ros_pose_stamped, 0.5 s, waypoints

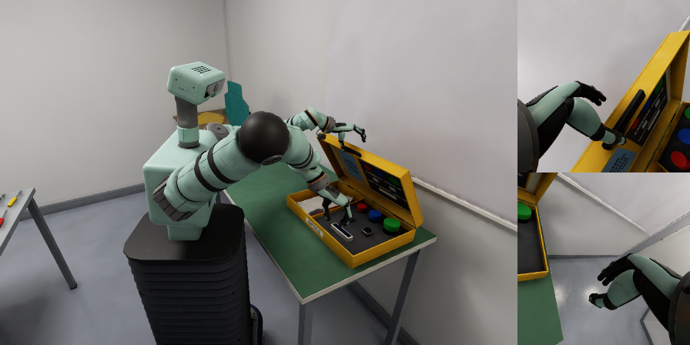R 473 -149 1063, 0 0 -100, 88 -48 0, 26, tips 13 20 104, 18 58 105, 4 59 105. L 613 200 1156, 48 4 -88, -88 -4 -48, 67, tips 13 1 105, 18 -77 105, 4 -79 105. Base. Camera 290 -789 1556, -5 89 -46, 100 3 -4
right_pose: {position: {x: 0.4729, y: -0.1490, z: 1.0634}, orientation: {x: -0.860, y: -0.510, z: -0.001, w: 0.001}}
right_gripper: {position: 0.0264}
right_thumb: {thumb_x: 0.0129, thumb_y: 0.0196, thumb_z: 0.1042}
right_index: {index_x: 0.0179, index_y: 0.0585, index_z: 0.1055}
right_middle: {middle_x: 0.0037, middle_y: 0.0586, middle_z: 0.1052}
left_pose: {position: {x: 0.6129, y: 0.2004, z: 1.1556}, orientation: {x: -0.702, y: 0.667, z: -0.167, w: 0.184}}
left_gripper: {position: 0.0665}
left_thumb: {thumb_x: 0.0132, thumb_y: 0.0012, thumb_z: 0.1045}
left_index: {index_x: 0.0181, index_y: -0.0772, index_z: 0.1052}
left_middle: {middle_x: 0.0036, middle_y: -0.0786, middle_z: 0.1054}
base: {forward: 0.0000, left: 0.0000, turn_left: 0.000}

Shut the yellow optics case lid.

right_pose: {position: {x: 0.4729, y: -0.1489, z: 1.0635}, orientation: {x: -0.860, y: -0.510, z: -0.001, w: 0.000}}
right_gripper: {position: 0.0267}
right_thumb: {thumb_x: 0.0124, thumb_y: 0.0194, thumb_z: 0.1049}
right_index: {index_x: 0.0181, index_y: 0.0590, index_z: 0.1057}
right_middle: {middle_x: 0.0031, middle_y: 0.0588, middle_z: 0.1051}
left_pose: {position: {x: 0.5793, y: 0.1784, z: 1.1349}, orientation: {x: -0.657, y: 0.682, z: -0.227, w: 0.226}}
left_gripper: {position: 0.0649}
left_thumb: {thumb_x: 0.0120, thumb_y: -0.0006, thumb_z: 0.1044}
left_index: {index_x: 0.0180, index_y: -0.0775, index_z: 0.1051}
left_middle: {middle_x: 0.0037, middle_y: -0.0784, middle_z: 0.1054}
base: {forward: 0.0001, left: -0.0001, turn_left: 0.000}
